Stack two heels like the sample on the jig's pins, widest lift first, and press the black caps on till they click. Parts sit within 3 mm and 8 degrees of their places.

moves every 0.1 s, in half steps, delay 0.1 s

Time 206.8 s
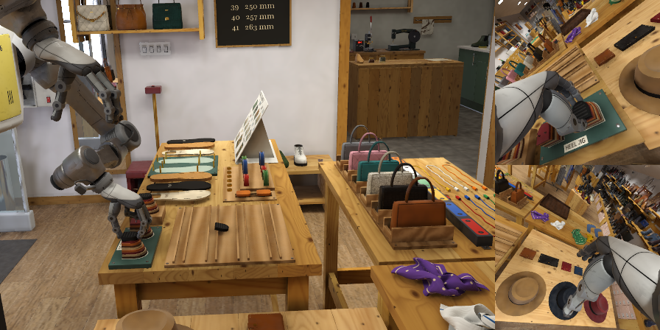C517 R422541487500600500597500477104t509490633i525612635m507613635r489613631e352521425 L416641571500600500400500490037t514477634i526424635m507424635r489453560e394595657

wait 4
Lt501492498i499504499m500503499
Lt500497500i500502500m500501500
L498498501t500501500i500499500m500499500
hold
Li500499500m500499500
Lt500501500i500499500m500499500
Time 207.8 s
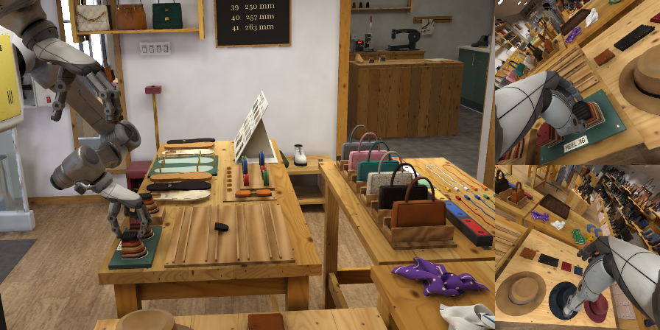C517 R422541487500600500597500477104t509490633i525612635m507613635r489613631e352521425 L416641571500600500400500490040t514478634i526422635m507422635r489453560e394595657

Lt500503500i500497500m500497500
Lt499506500i500494500m500494500r500501503
Li499494500m500494500r500502506
Lr500503507
Lm500498500r500502506
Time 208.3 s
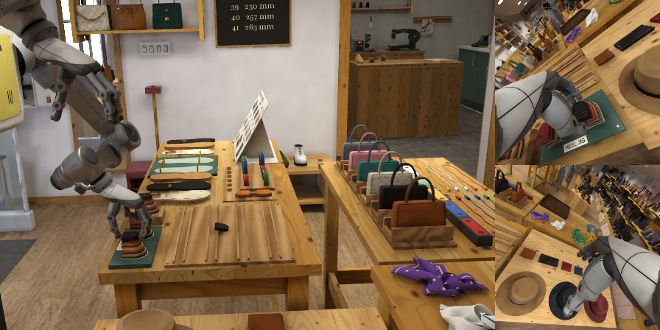C517 R422541487500600500597500477104t509490633i525612635m507613635r489613631e352521425 L416641571500600500400500490051t513483634i526416635m507416635r489455564e394595657

Li500499500r500501504
Lr500500503
L499498503
hold
L499496503
hold
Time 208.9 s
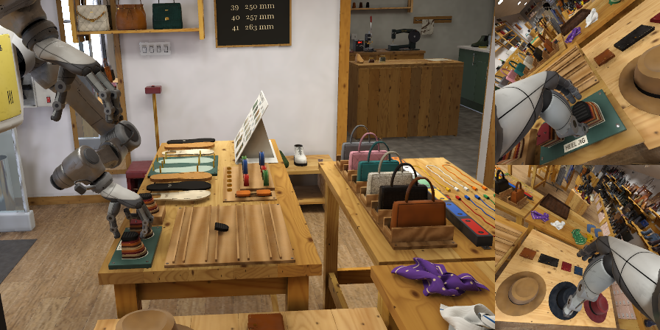C517 R422541487500600500597500477104t509490633i525612635m507613635r489613631e352521425 L416641571500600500400500490054t513484634i526414635m507415635r489457571e394595657

L499490503
L497482503
L486476502499504498500
L471476501499506498500e504496501
L456488500500508500500e498500501
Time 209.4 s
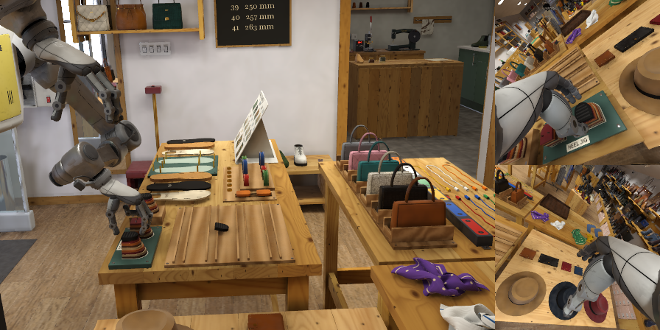C517 R422541487500600500597500477104t509490633i525612635m507613635r489613631e352521425 L415638571500600500400500491054t513484634i526414635m507414635r489457571e394595657

L449500500501510502500e492506501
L465512501
L485518501
L496522501
L499522503
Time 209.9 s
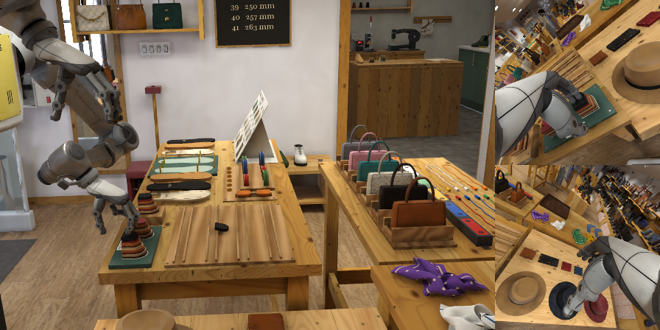C517 R422541487500600500597500477104t509490633i525612635m507613635r489613631e352521425 L406638571500600500400500497054t513484634i525415635m507415635r489457571e392596657

L497530503
L497536503m500498502
L497536503i501498502
Li501497502
Lm500496503
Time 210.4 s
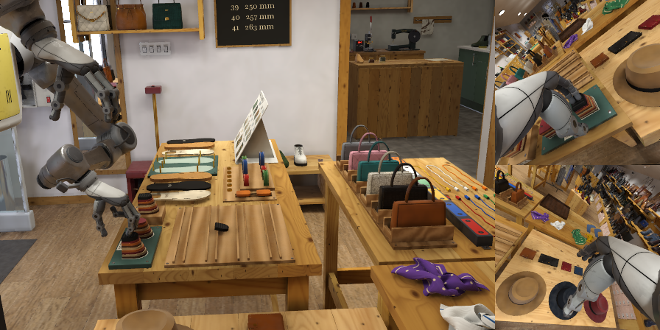C517 R421541487500600500597500477104t509490633i525612635m507613635r489613631e352521425 L407639571504600499400504496052t513484634i525416634m506416633r489457571e391596657

Li501496502m501496503
L497532503i502495502m501495504
L497516503i502494502m501494504
L500498506502502512500i502493502m501493504e510492505
L526484517
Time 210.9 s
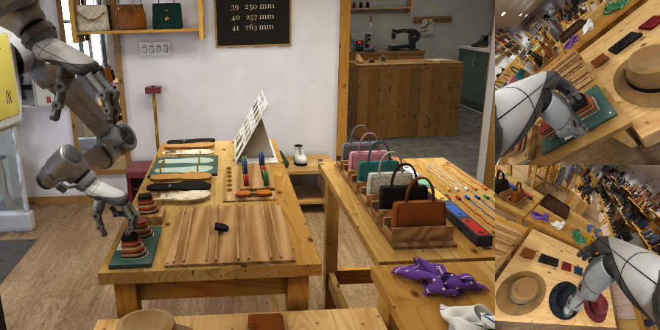C517 R421541487500600500597500477104t509490633i525612635m507613635r489613631e353521425 L406639571504600499400504496053t513484634i525416635m507416635r489457571e391596657

L559474533499500511500m500494502
L580480545499500511500i499502499m500500499e535448554
L589494553501500508500i499503499m500503498e534442558
L593504553500500506500i499503499e529444556
L593510553499500504500m500502499e523446551
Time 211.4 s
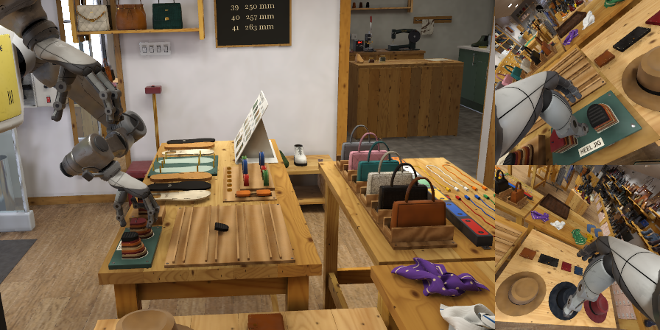C517 R422541487500600500597500477104t509490633i525612635m507613635r489613631e352521425 L421636579496600500400496497056t513485634i526412636m507412637r489457571e398587667

L595510551499500504500
L597512552499500504500
L595514553499500504500
L593514552499500504500
L593514552499500504500e522462516
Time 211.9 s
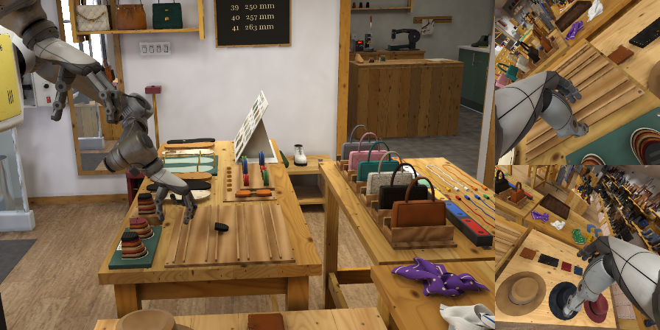C517 R422541487500600500597500477104t509490633i525612635m507613635r489613631e352521425 L446639592491600500400491497055t513485634i526414636m507414636r489457571e403575678

L593514552499500504500e524464509
L595514551499500504500e521470501
L590516548499500504500e519478494
L573518541499500503500e518486490
L552518529
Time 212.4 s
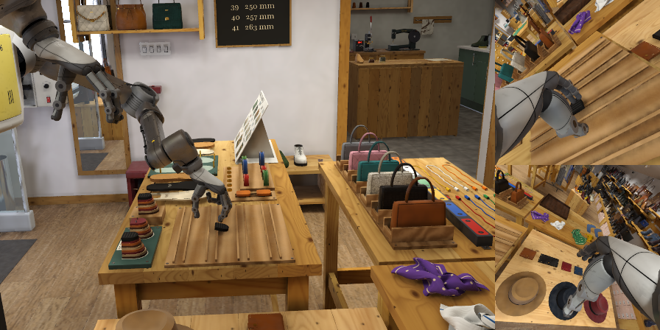C517 R422541487500600500597500477104t509490633i525612635m507613635r489613631e352521425 L470644605485599500401485497055t513485634i526414636m507414636r489457571e408566680

L526512517500500500500
hold
hold
hold
hold
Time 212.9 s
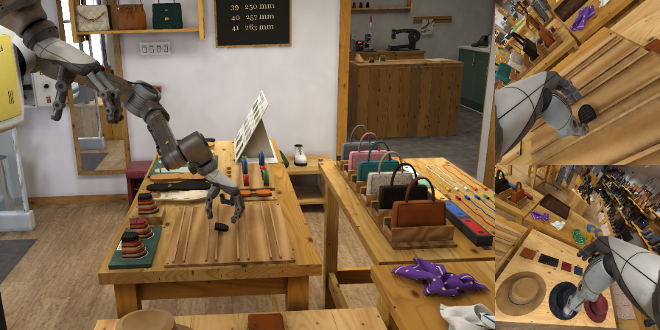C517 R422541487500600500597500477104t509490633i525612635m507613635r489613631e352521425 L478646609484599499401484498055t513485634i526414636m507414636r489457571e409565679

hold
hold
L497500499
hold
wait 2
L498520501500498500500
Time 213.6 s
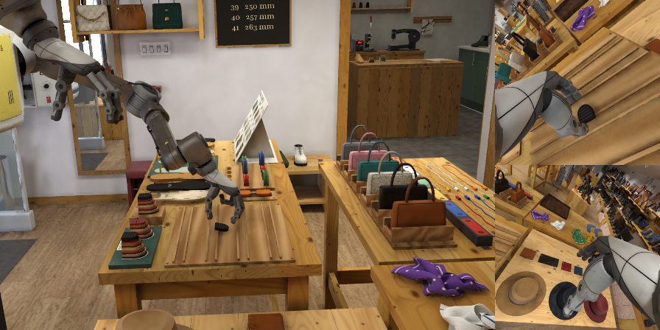C517 R422541487500600500597500477104t509490633i525612635m507613635r489613631e352521425 L478646609484599499401484497055t513485634i526414636m507414636r489457571e409566678

L496540499500494500500
L480534498501496496500
L466514501501498491500
L458504501501500483500
L458502501499500479500
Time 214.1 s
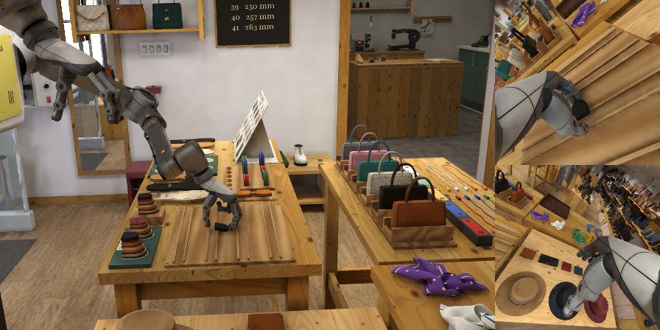C517 R422541487500600500597500477104t509490633i525612635m507613635r489613631e352521425 L475652609487599500401487495055t513485634i526414636m507414636r489457571e406570678

L477500501500500481500
L500496500500500487500
hold
hold
hold
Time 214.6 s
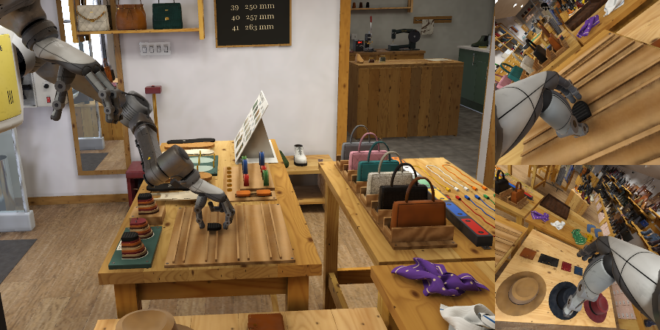C517 R422541487500600500597500477104t509490633i525612635m507613635r489613631e352521425 L471652609500600500400500495055t513485634i526414636m507414636r489457571e401575680

hold
hold
hold
L499498503500504500500t501497500i500504500m500504500
L499500503500506500500t501495500i500505500m500506500
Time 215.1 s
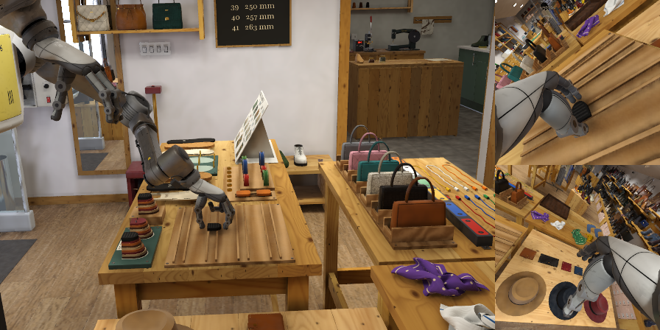C517 R422541487500600500597500477104t509490633i525612635m507613635r489613631e352521425 L471652609500600500400500495055t513485634i526414636m507414636r489457571e401575680

Li500505500m500506500
L496498501t501496500i500506500m500506500
Lt501496500i500506500m500506500
Lt501496500i500506500m500506500
Lt500501500i500506500m500501500
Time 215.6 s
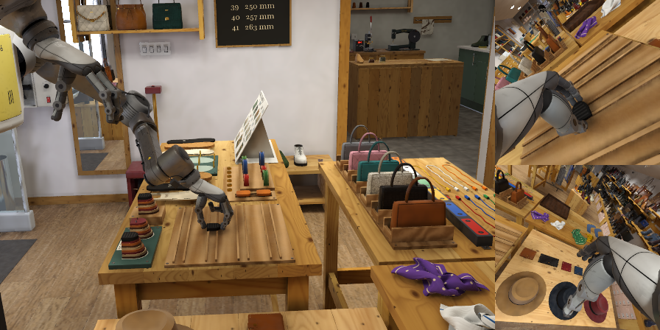C517 R422541487500600500597500477104t509490633i525612635m507613635r489613631e352521425 L471652609500600500400500498040t514479634i526422636m507423636r489457571e401574681

Lt500496499i500502499m500502499
Lt501490498i499502499m499503498r500500498
Lt501487498i499503499m499505498r500500497
Lt501489498r500500497
L498496501t501490499i500505499r500500497
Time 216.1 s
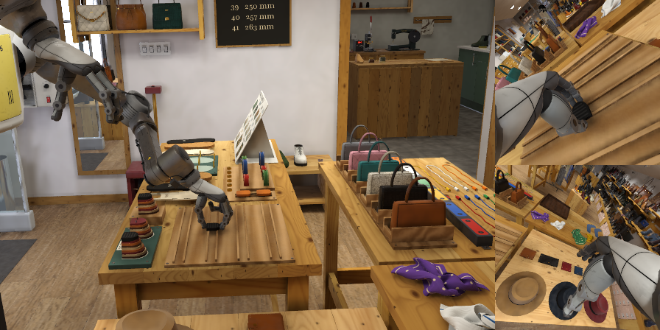C517 R422541487500600500597500477104t509490633i525612635m507613635r489613631e352521425 L471652609500600500400500497037t514478634i525424635m506424635r489456569e401574681

L498478501t500490499i500506499r500500497e509484503
L498454501t500490499r500500497e514472510
L492422501t500490498r500499497e515460520
L479406499t500490498i499505499r500499497e513458525
L443426493t500490498r500499497e498474526
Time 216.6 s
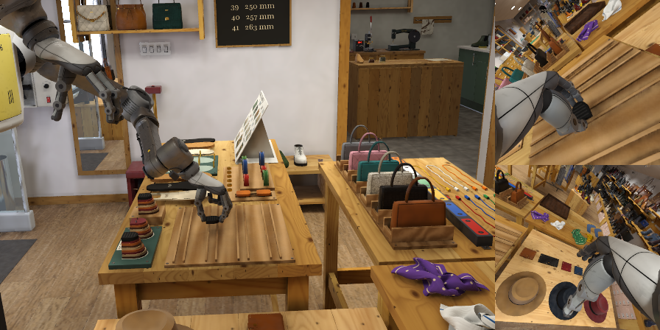C517 R422541487500600500597500477104t509490633i525612635m507613635r489613631e352521425 L471644609500600500400500497037t514477634i526424635m506425635r489456564e402569684

L406462489t500490498e480498523
L386488487t500490498r500499498e468518519
L382498488t500490498e466526513
L380502487t500490498r500498499e465530507
L382502486t500490498e463534504
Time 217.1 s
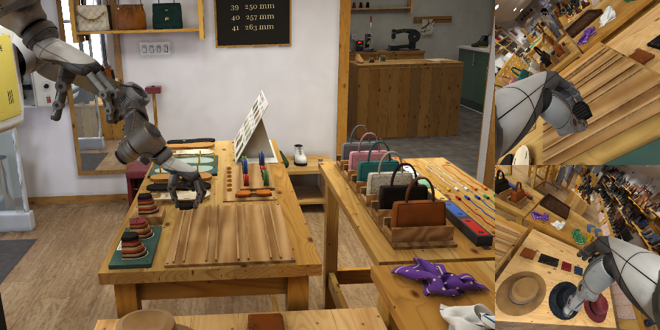C517 R422541487500600500597500477104t509490633i525612635m507613635r489613631e352521425 L449634606500600500400500497037t514477634i526424635m506425635r489454560e397569690

L382502486t500490498e461538498
L384506488t500490498e461542496
L399514489t500490498m501505499e463540491
L421520490t499490498e467536490
L454520494t499490498e479522492
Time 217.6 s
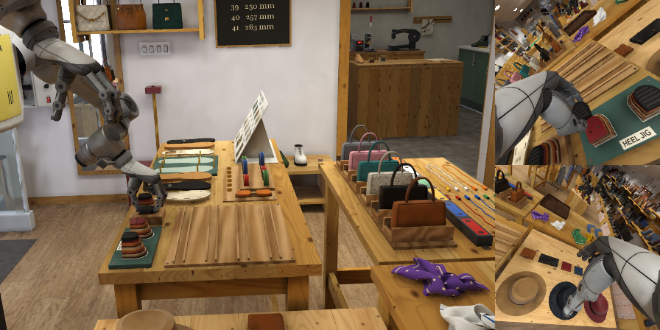C517 R422541487500600500597500477104t509490633i525612635m507613635r489613631e352521425 L420635603500600500400500497037t514477634i526424635m507425635r489453560e386578691

L479518499t499490499e490512495
L494512500t499490499e499504496
Lt499490498
Lt499490498
Lt499490498
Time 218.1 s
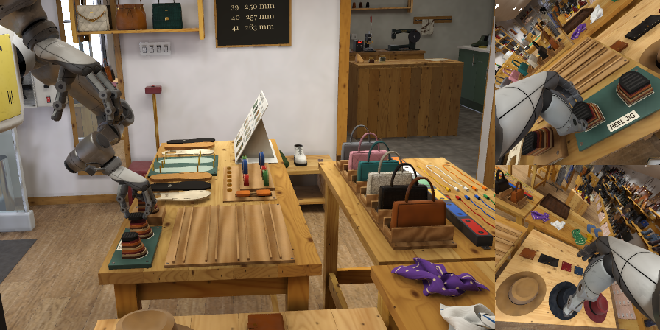C517 R422541487500600500597500477104t509490633i525612635m507613635r489613631e352521425 L415639602500600500400500497037t514478634i526424635m507425635r489453560e383582690

Lt499490498
L499498503t499490498
L499500503500498500500t500489498
L501502504t500489498
L501506504t500490498
